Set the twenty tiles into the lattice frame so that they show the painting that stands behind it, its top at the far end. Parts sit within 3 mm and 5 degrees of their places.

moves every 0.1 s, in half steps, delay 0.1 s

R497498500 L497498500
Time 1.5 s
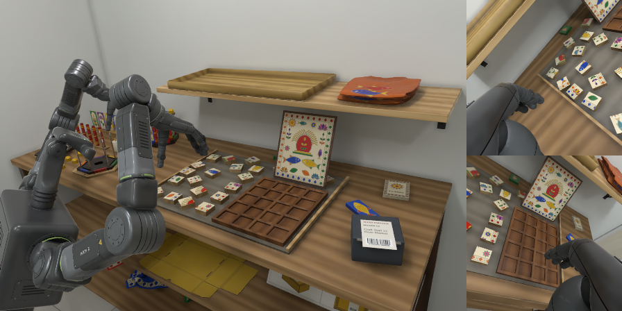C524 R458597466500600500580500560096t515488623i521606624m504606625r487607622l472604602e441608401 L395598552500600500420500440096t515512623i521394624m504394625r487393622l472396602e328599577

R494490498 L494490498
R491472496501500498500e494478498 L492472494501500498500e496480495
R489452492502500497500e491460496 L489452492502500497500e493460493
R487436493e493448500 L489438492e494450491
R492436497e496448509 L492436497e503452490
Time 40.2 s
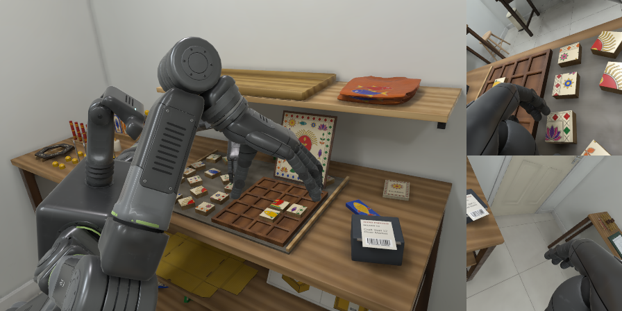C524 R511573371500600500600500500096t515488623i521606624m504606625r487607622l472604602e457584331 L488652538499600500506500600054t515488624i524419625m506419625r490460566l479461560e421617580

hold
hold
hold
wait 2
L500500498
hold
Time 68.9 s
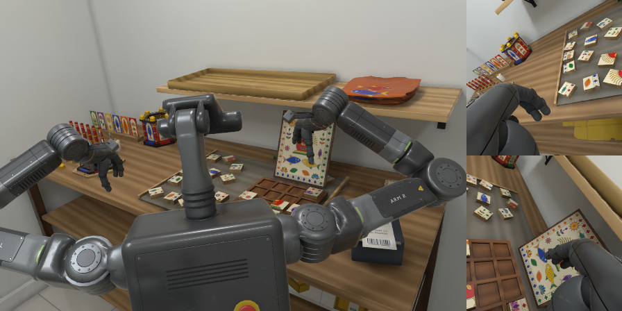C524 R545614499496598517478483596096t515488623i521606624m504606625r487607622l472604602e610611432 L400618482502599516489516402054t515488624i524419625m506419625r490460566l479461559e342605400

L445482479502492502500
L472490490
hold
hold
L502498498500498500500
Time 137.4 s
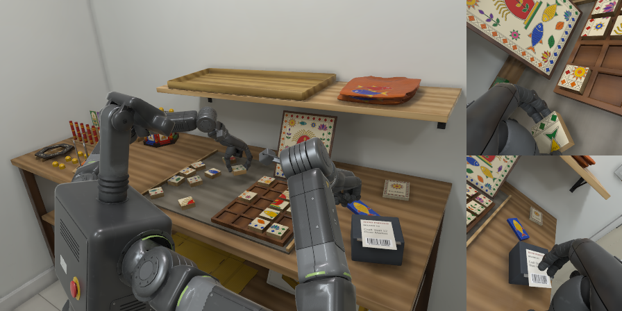C524 R546614416511599513565483574054t515512624i524581626m506582625r490540566l478539559e520610323 L494648546494600499405494471043t516484624i524425625m507425625r490458556l478459551e395600544

L557500380499544501500e573492487
L556498381500544503500e578492481
L557496380500544503500e584494476
L559496379500544503500e591498469
L557498380500544503500e592500463
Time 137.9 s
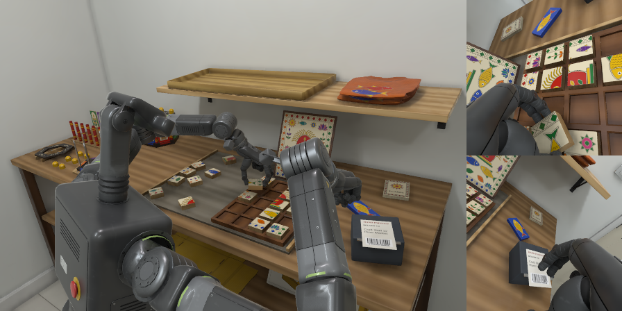C524 R547614416511599513565483574054t515512624i524581626m506582625r490540566l478539559e520610323 L509648516491600502401491509043t516484624i524425625m507425625r490457556l478459551e414599540

L557500380500544503500e593504456
L556500381499542501500e593510450
L553498387499540501500e592512443
L548502397501538501500e582514442
L535508423501528501500e564514451
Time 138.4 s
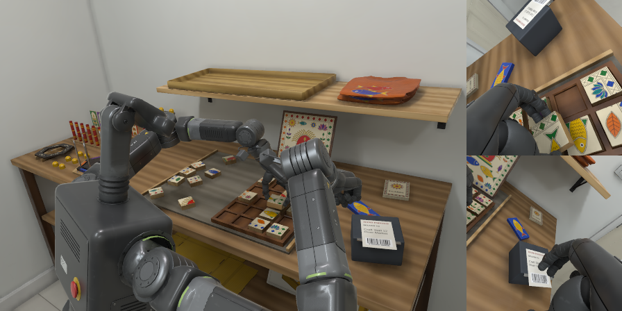C524 R547614416511599513565483574054t515512624i524581626m506582625r490540566l478539559e520610323 L524649486490599505411489545043t516484624i524425625m507425625r490457556l478459551e437600528

L521514450500518500500e539516469
L508510479499508499500
hold
hold
hold
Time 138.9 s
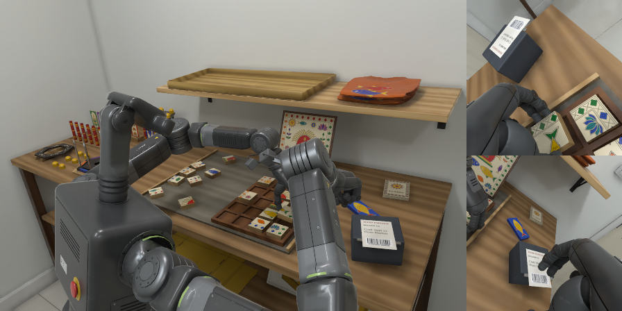C524 R546614416511599513565483574054t515512624i524581626m506582625r490540566l478539559e520610323 L530651475490599507419488557043t516484624i524425625m507425625r490457556l478459551e446602521

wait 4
L497498503
hold
hold
hold
L496502498500504500500
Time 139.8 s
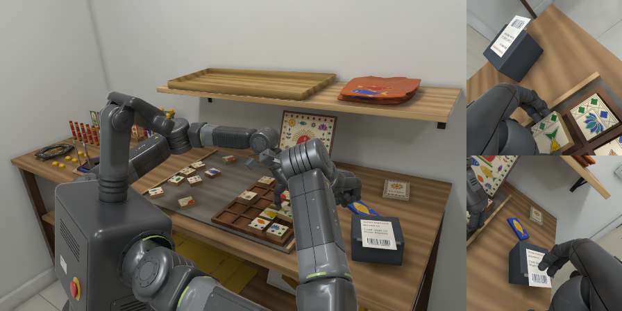C524 R547614416511599513565483574054t515512624i524581626m506582625r490540566l478539559e520610323 L530651475490599507419488557043t516484624i524425625m507425625r490457556l478459551e446603522

L496508498500506500500
L496512498
L497514500
L497512500
L496510501
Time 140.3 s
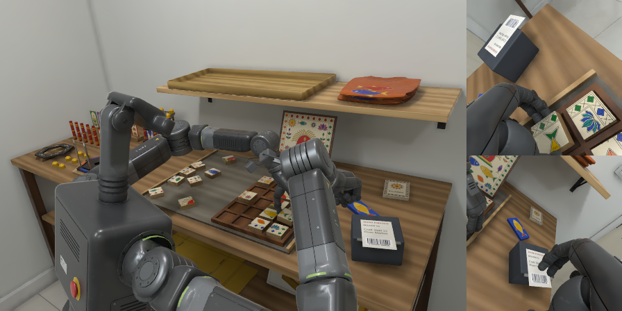C524 R547614416511599513565483574054t515512624i524581626m506582625r490540566l478539559e520610323 L529654475490599507420488559043t516484624i524425625m507425625r490457556l478459551e446604522

L496506501
L497504500t500491499i499504500m500505499
L497502500t500497500i500501500m500502500
L497502500t500501500i500499500m500499500
Lt500501500i500499500m500499500
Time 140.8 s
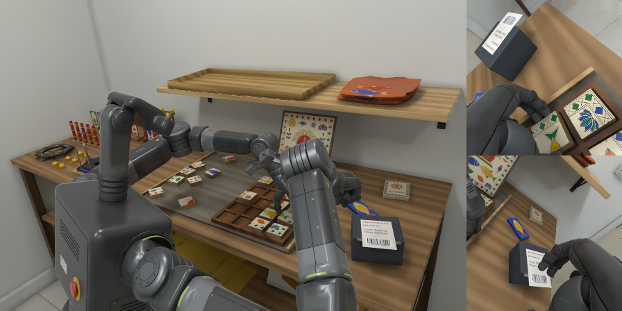C524 R547614416511599513565483574054t515512624i524581626m506582625r490540566l478539559e520610323 L529656475490599507420488559045t515484624i524424625m507425626r490457556l478459551e446605522

Lt500502500i500498500m500498500
Lt500502500i500497500m500497500
Lt500503500i500496500m500496500
Lt500502500m500496500
L499494501m500496500
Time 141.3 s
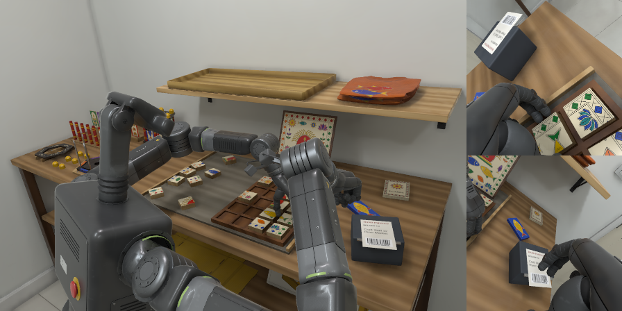C524 R547614416511599513565483574054t515512624i524581626m506582625r490540566l478539559e520610323 L529656475490599507420488559051t515487624i524420625m507421626r490457556l478459551e446606522

L497480500
L491464503m500499500
L463458519500502500500r500502504l500500503e473480520
L431462538499506499500l500501503e439480546
L401478552497508497500r500502507l501502506e415492564
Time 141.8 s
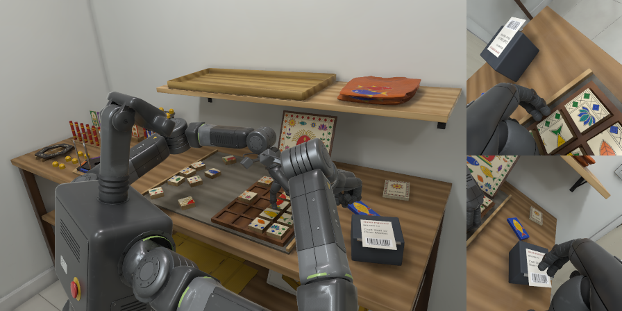C524 R547614415511599513565483574054t515512624i524581626m506582625r490540566l478539559e520610323 L525650477490599507421488560054t515488624i524419625m507418626r490458558l478459552e444603524

L386490560497508497500r500500504l501501504e398506569
L381498563497508497500r500500502l500500503e388514565
L382498562499508499500r500500502l500500502e382516556
L382498562499508499500r500500502e381522546
L382498562497508500500e377522536
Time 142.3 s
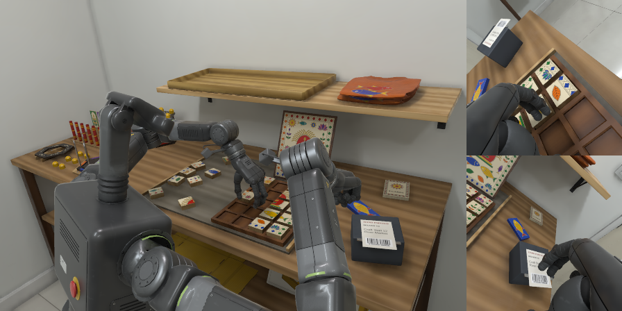C524 R546614416511599513565483574054t515512624i524581626m506582625r490540566l478539559e520610323 L497648492494600506425492565054t515488624i524419625m507419626r490459563l478460558e417604540

L384498563496508498500r500500502l501500501e375522525
L379498564497510500500
L379500564499510499500
L381498563499508499500r500501501l500501501
L382498564497508500500
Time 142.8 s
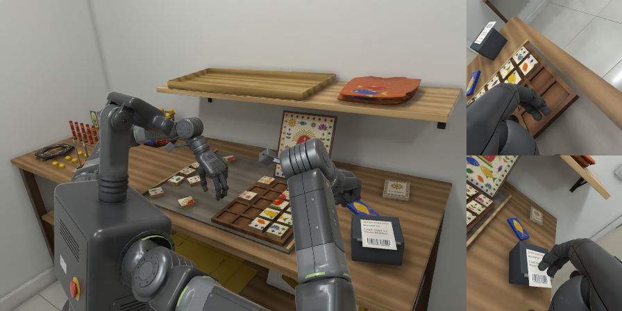C524 R546614416511599513565483574054t515512624i524581626m506582625r490540566l478539559e520610323 L468648508497600505430494571054t515488624i524419625m507419626r490459566l479460559e385610546

L384498563497510500500
L382500564496510498500
L382500562496508498500
L381498563497508500500
L384498563497508500500
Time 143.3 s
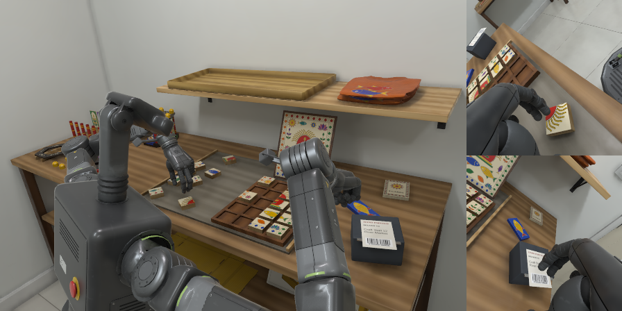C524 R546614416511599513565483574054t515512624i524581626m506582625r490540566l478539559e520610323 L439648523499600502435498576054t515488624i524419625m507419626r490460566l478461560e355617539

L391502559497508500500
L402510554497508500500
L432520536
L465528519
L487522507501502501500
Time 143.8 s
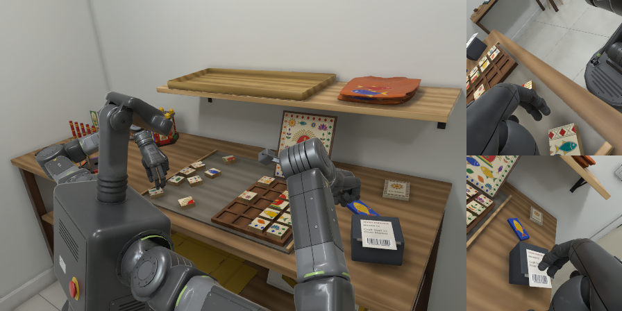C524 R546614416511599513565483574054t515512624i524581626m506582625r490540566l478539559e520610323 L417651536500600500439500579054t515488624i524419625m507419626r490460566l478461560e337620528

hold
hold
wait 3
L503498497
hold
hold
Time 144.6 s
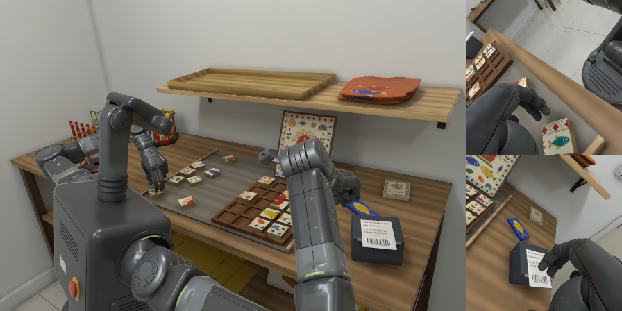C524 R546614416511599513565483574054t515512624i524581626m506582625r490540566l478539559e520610323 L416653536500600500440500580054t515488624i524419625m507419626r490460566l478461560e336620527

L499498499
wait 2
L499498499500514500500
L497500500499530499500
L499500501499540499500
L499502501500538500500
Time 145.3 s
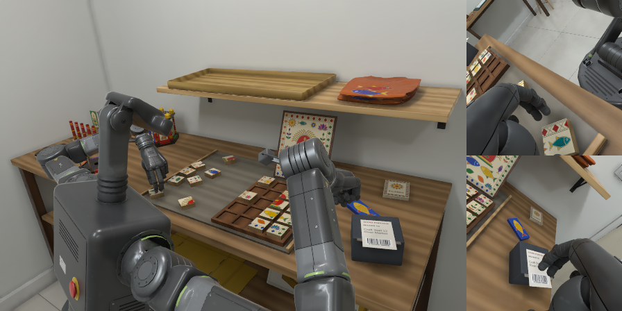C524 R546614416511599513565483574054t515512624i524581626m506582625r490540566l478539559e520610323 L416653536500600500448500585054t515488624i524419625m507419626r490460566l478461560e338620528

L499512501500524500500
L497524500
L499526499
L499520499t500497500i500503500m500503500
L499512499t500495500i500505500m500505500
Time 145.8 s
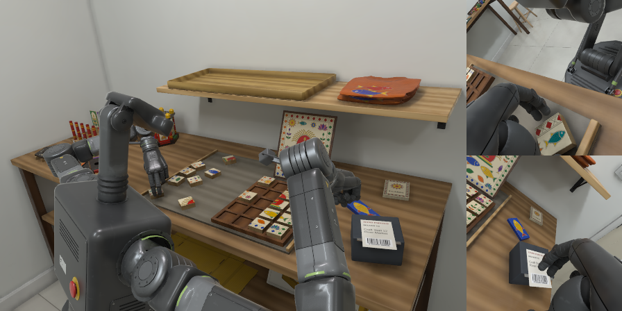C524 R546614416511599513565483574054t515512624i524581626m506582625r490540566l478539559e520610323 L416658536501600499463501593054t515488624i524419625m507419626r490460566l478461560e341620531

L499506499i500505500m500505500
Lt500495500i500505500m500505500
Lt500501500i500501500m500505500
Lt500498500i500501500m500501500
L499496499t500493499i499503500m500502499r500500498l501499498
L499480499t500487498i499505499m499504498r500500497
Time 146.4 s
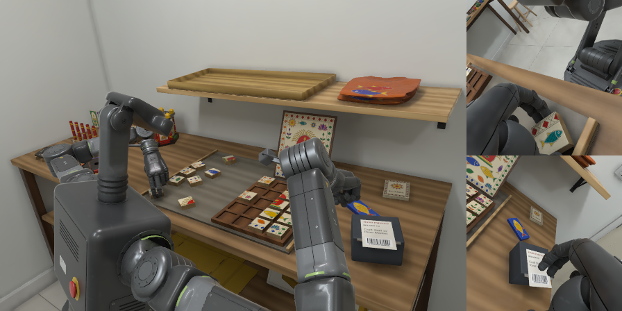C524 R546614416511599513565483574054t515512624i524581626m506582625r490540566l478539559e520610323 L416659536501600500463501593046t515485625i524424625m507424626r490460566l478461560e341620531

L504460499500498500500l501499497
L531446498500484500500t501488499i500507499m500507499r500500497l501500497
L562444496500468500500r500500497
L595462493500450500500r500500497l500500498
L616482492500436500500t501488498r500500497l500500498e546488528
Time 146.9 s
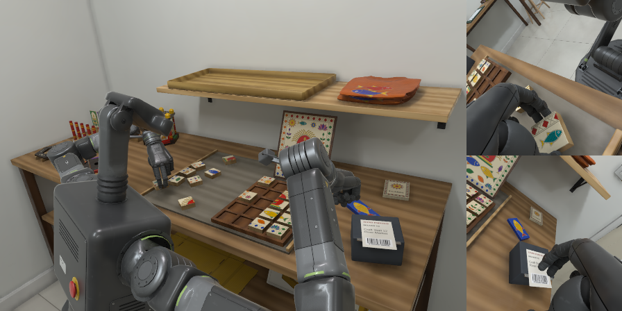C524 R546614416511599513565483574054t515512624i524581626m506582625r490540566l478539559e520610323 L424649536500600500450501587044t515484625i524425625m507425626r490460562l479461556e344619533

L626496491500430500500e549484528
L628498492499430499500r500499497l500499498e553482527
L628500492500430497500
L628498492501428499500
L630498490501428499500r500499498l500499498
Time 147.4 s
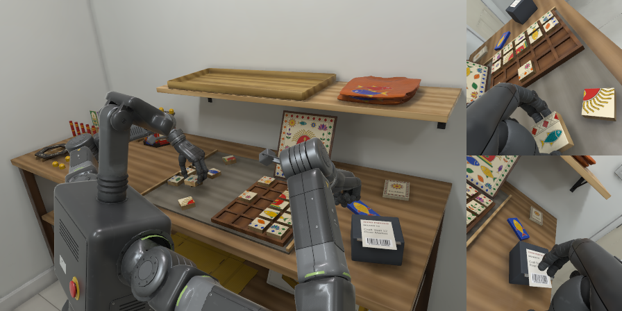C524 R546614416511599513565483574054t515512624i524581626m506582625r490540566l478539559e520610323 L456649535500600499410500543043t515484624i524425625m507425626r490459558l478459553e358616540

L628498490500430497500
L629498491502430496500e608468519
L628498492503428497500r500498499e620460511
L630498492503428497500e636462501
L630496492503428497500e648462487
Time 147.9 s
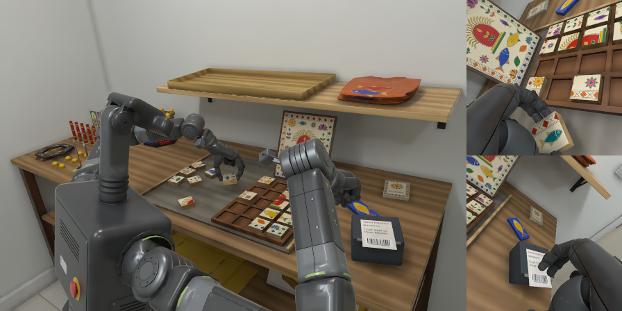C524 R546614416511599513565483574054t515512624i524581626m506582625r490540566l478539559e520610323 L488649532500600499401500484043t515484624i524425625m507425626r490458556l478459551e384609546

L630498492501428499500
L628498492501428499500
L620502494503432500500
L611504495504438499500
L581512495504454499500
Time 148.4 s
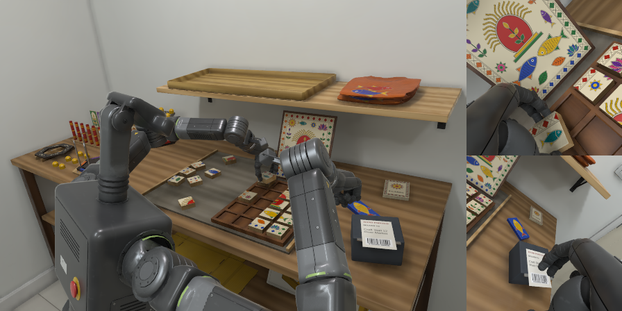C524 R547614416511599513565483574054t515512624i524581626m506582625r490540566l478539559e520610323 L520649530501600500428501431043t515484624i524425625m507425626r490457556l478459551e422602538

L550518497501468499500e569502457
L520514503
L506504503501494499500
hold
hold
